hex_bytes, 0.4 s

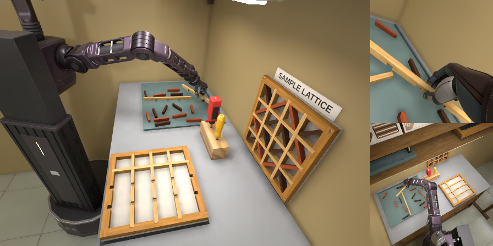R 111 528 957, 5 100 4, 82 -6 56, 7, tips 12 29 105, 20 49 106, 5 49 105, -9 35 47, -18 35 43. Base. Camera 614, 3 61 79, 100 -5 0

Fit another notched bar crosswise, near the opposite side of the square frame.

80B53D7B7786842400FFF800800800800800800800800800800800800800800800800800800
